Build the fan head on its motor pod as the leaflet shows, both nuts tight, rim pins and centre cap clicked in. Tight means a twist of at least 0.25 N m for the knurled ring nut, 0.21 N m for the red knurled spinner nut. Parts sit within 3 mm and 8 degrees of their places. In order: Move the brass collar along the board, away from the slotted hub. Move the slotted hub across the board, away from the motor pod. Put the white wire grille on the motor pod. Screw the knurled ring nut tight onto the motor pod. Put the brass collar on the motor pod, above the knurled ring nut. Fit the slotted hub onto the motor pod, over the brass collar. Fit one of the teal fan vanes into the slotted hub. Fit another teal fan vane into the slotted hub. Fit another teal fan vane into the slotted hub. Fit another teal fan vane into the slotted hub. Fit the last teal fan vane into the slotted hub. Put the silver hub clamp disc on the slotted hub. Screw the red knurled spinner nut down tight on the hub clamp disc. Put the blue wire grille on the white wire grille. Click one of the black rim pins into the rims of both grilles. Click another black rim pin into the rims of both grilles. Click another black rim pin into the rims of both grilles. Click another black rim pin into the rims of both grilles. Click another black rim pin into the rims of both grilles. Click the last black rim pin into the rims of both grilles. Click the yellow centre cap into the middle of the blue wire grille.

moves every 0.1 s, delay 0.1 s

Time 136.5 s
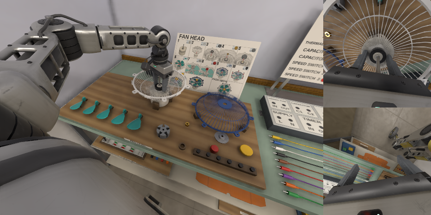C547 R600558217500600500404500471110e597521148 L499590369500600500437500578052e436527335 E532547

L500493500
L500479500
L501467498500499500500
L503460496500496500500
L509461489500490500500
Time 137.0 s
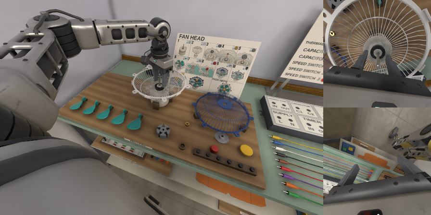C547 R600558217500600500404500471110e597521148 L499582369500600500437500578051e436525335 E532547

L517468479500481500500
L524480471500473500485e512486501
L527493467500468500500
L529503465500466500500
L529508464499465500500
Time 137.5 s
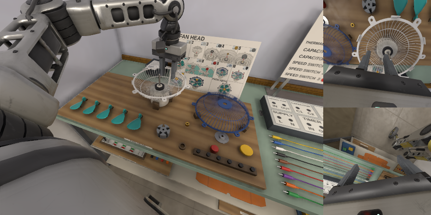C547 R600557217500600500404500471110e597521148 L509568357500600500412500548036e440517335 E532547

L529511464499465500500
L529513464500465500500
L527519466500467500500e524501502
L524527470500471499500e523503501
L518535477500478499500
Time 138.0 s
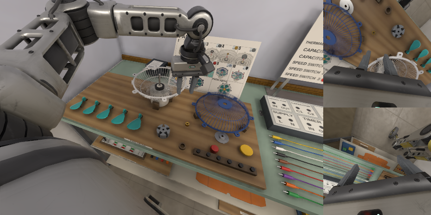C547 R600557217500600500404500471110e597521148 L524575338499600500401500487036e452517337 E532547

L512541485499485500500
L506544493499492500500
L502545498
L501541499
L500535500
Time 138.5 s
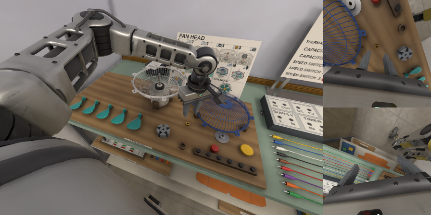C547 R600557217500600500404500471110e597521148 L530596331499600499407499463036e460525337 E532547

L500524500
hold
L500502500
hold
hold
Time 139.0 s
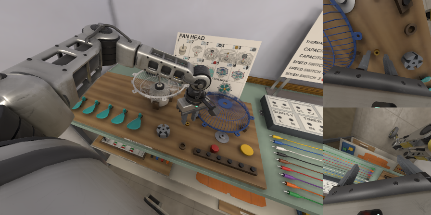C547 R600557217500600500404500471110e597521148 L530607330500600500407500464036e461531337 E532547

hold
L500506501
L500513501501499499500
L500515501
L500512500500500500500
L500507500
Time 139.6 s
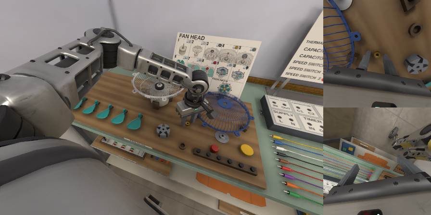C547 R600557217500600500404500471110e597521148 L530612331501600500407501463036e461533337 E532547

hold
hold
L500500500500500500464
hold
hold
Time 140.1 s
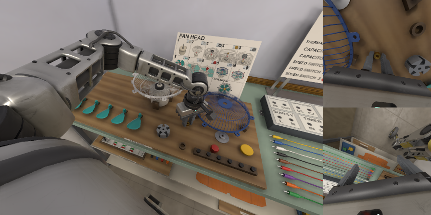C547 R600557217500600500404500471110e597521148 L530613331500600500407500463016e462534337 E532547

hold
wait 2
L500488500
L500474500
L500464500
L500460499e496477500
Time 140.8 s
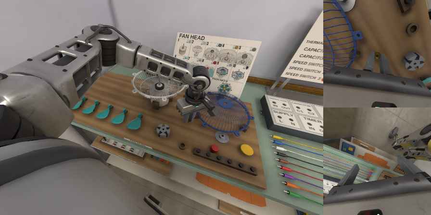C547 R600557217500600500404500471110e597521148 L530606331501600500407501463016e461531337 E532547

L500458500
L499457500
L497458502
L495459506
L490462513
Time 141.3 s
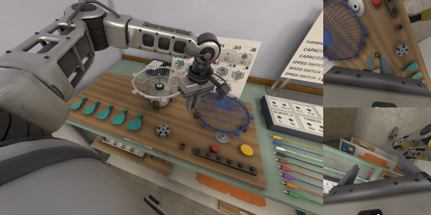C547 R600557217500600500404500471110e597521148 L529583331500600500407500463016e458521337 E532547

L484467520500499500500
L474476531500498500500
L467485540
L463492545500498500500
L463495546e474500496
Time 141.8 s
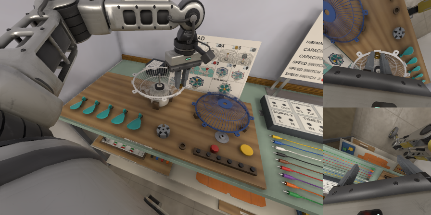C547 R600557217500600500404500471110e597521148 L517570347501600500408501461016e447516336 E532547

L463497545500498501500
L466498542
L474503532
L483506520501499500500
L492505509
